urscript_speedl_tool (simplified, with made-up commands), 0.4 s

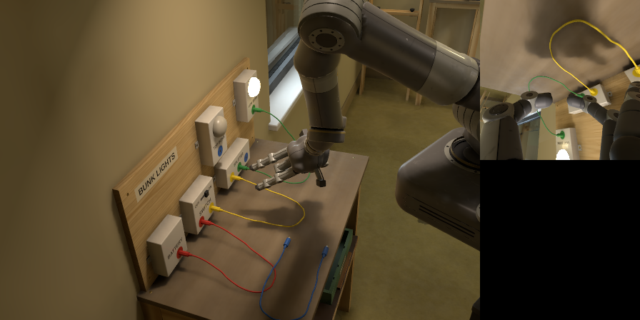R 104 833 1149, -23 82 52, -95 -9 -29, 24, tips 0 -25 157, 30 123 159, 0 22 160, -30 125 157. Camera 976, -4 56 83, 100 7 0

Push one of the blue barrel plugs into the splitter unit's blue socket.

speedl(in_tool([0.225, 0.104, -0.019, 0.48, -0.11, 0.70]), a=5)
rq_move(216)
set_thumb([0.000, 0.000, 0.000])
set_index([0.000, 0.000, 0.000])
set_middle([0.000, 0.000, 0.000])
set_ring([0.000, 0.000, 0.000])
